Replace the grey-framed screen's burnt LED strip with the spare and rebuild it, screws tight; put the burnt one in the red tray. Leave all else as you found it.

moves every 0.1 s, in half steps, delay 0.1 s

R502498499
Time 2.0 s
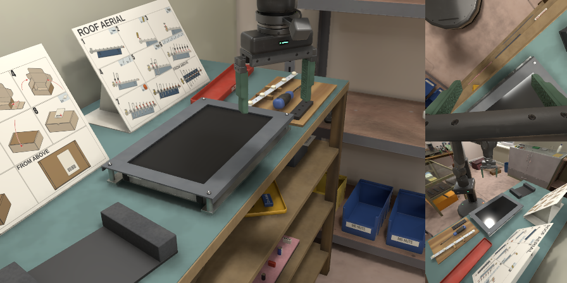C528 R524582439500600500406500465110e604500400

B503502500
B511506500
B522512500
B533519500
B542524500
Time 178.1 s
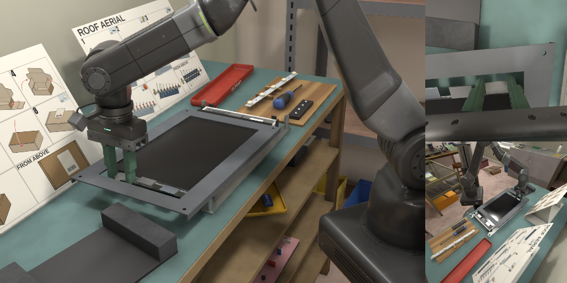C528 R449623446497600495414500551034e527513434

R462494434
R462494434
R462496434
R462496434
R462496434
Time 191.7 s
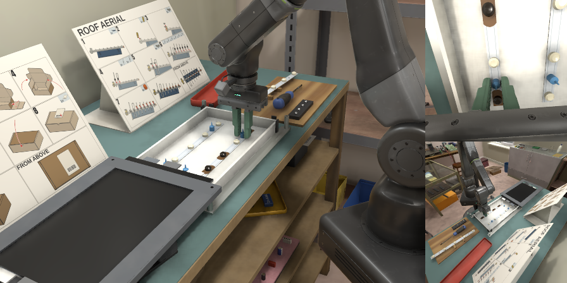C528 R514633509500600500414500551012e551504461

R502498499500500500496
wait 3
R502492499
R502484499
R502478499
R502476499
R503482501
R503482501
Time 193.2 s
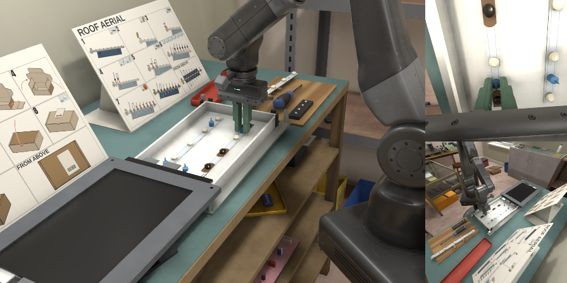C528 R514629509500600500414500551012e553503459

R503504501
R503504501
R502502499
R502506499502500499510
R502504499500500500506
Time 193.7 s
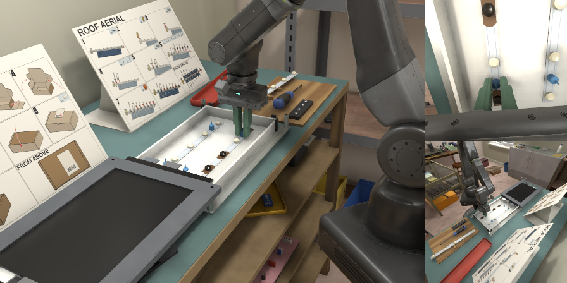C528 R514632509500600500414500551012e552504461

hold
R502498499500500500500
hold
hold
hold
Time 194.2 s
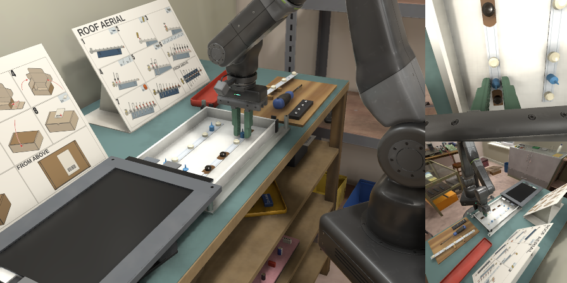C528 R514632509500600500414500550018e551504461

hold
R504502503
R505504504
R505504504
R505502504
hold
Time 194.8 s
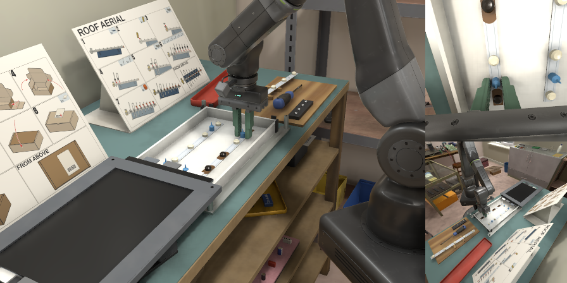C528 R514633510500600500414500551018e551504462

hold
R500500500500500500494
hold
hold
R502498499
R502498499500500500504
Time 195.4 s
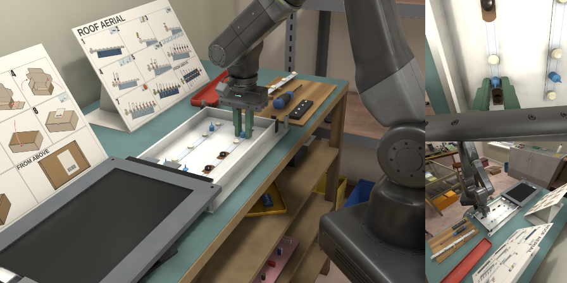C528 R514634510500600500414500550017e550505462

R502498499501500502504
R502500499500500500504
R502500499500500500500
hold
hold
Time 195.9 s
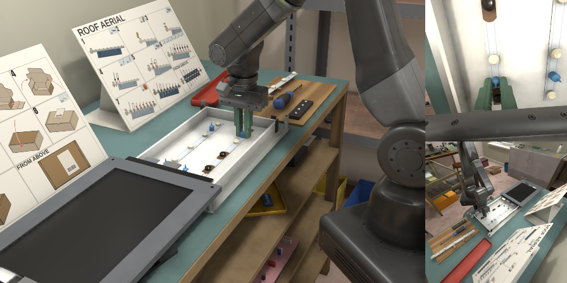C528 R514633510500600500414500550012e551505462

R502500499498500501500
R502500499495500503500
R502498499493500504500
R502498499495500503500
R502498499496500505500
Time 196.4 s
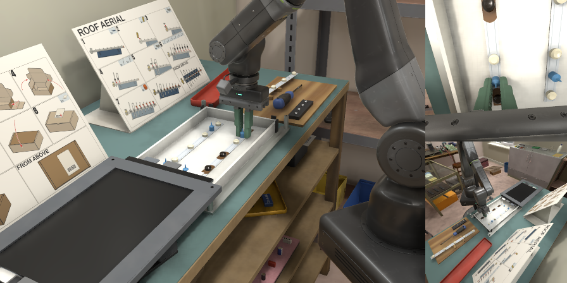C528 R514633510498600496414500550012e551505463

R502498499494500506500
hold
hold
R502498499496500502500
R500498500493500504500
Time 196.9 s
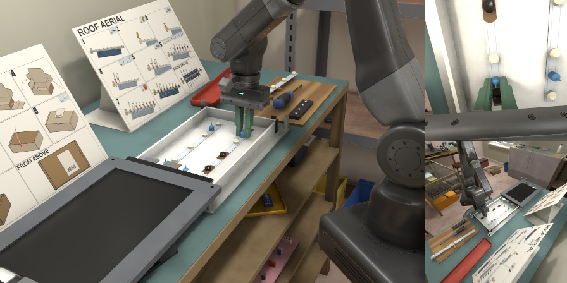C528 R514633510496600494414500550012e551505464

R502498499491500505500
R502498499491500505500
R502498499493500504500
R502498499494500506500
hold
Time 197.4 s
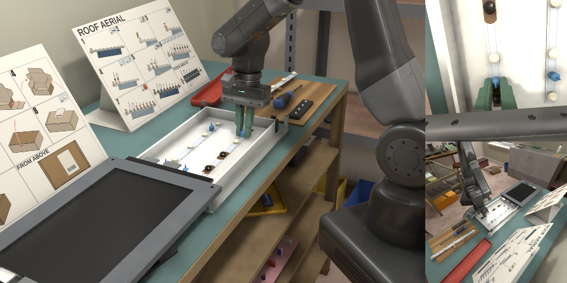C528 R514633510492599487413500550012e552505466

R502500499496502502500
hold
hold
R500498500504500498500
R500498500507500496500
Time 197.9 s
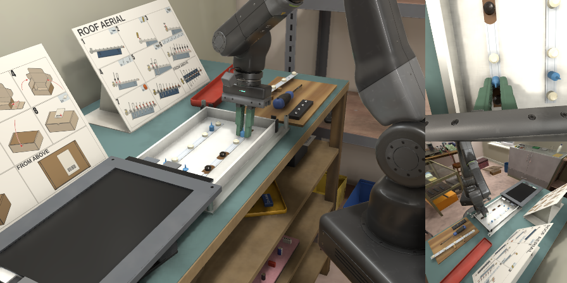C528 R514633510491599486414500551012e552505467

R502496499511500494500
R502496499514500492500
R502494499514500492500
R502492499511500494500
R502490499507500496500
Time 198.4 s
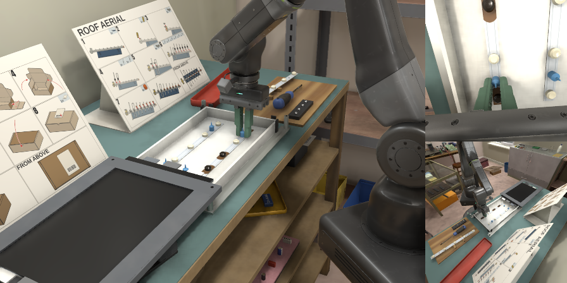C528 R514633510498600496414500550012e551505463

R502486499505500497500
R502482499
R502480499
hold
hold
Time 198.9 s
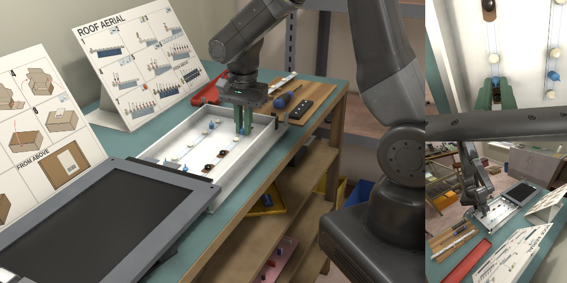C528 R514631510500600500414500550012e552504461

hold
R502494499496500502500
R502498499495500503500
R502500499494500506500
R502500499494500506500
R502500499491500505500
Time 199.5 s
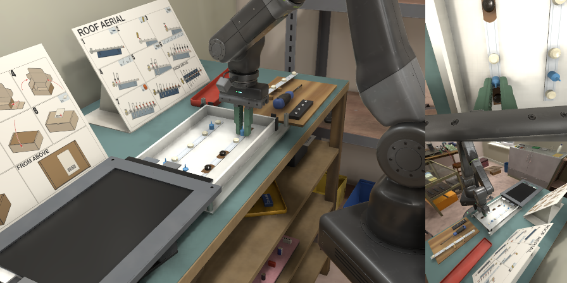C528 R514632510498600497414500550012e552504462

R502500499489500506500
R502498499490500507500
R502500499490500507500
R502500499488500507500
R503500501488500507500
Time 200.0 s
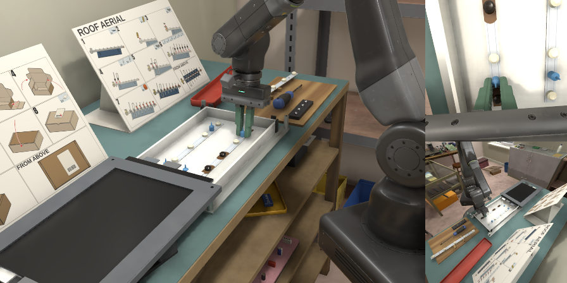C528 R514633510493599489414500550012e552505466

R503500501489500506500
R503500501490500507500
R501500502490500507500
R501500502489500506500
hold
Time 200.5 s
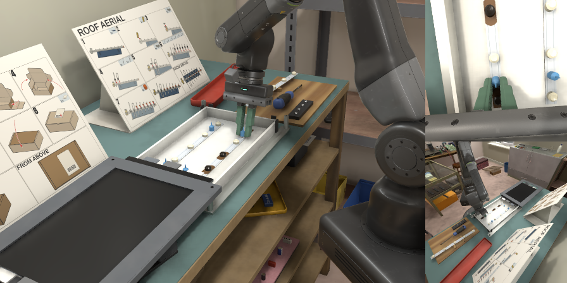C528 R514633510487597478413500550012e553506470

hold
hold
R502500499507502496500
R502498499514502492500
R502498499518500491500
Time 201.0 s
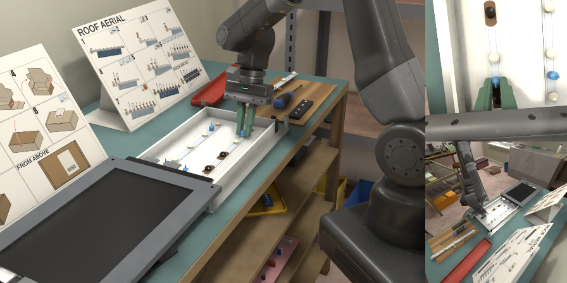C528 R514633510486596475413500550012e553507470

R502496499519500490500
R502496499519500490500
R502498499518500491500
R502496499515500490500
R502496499513500491500
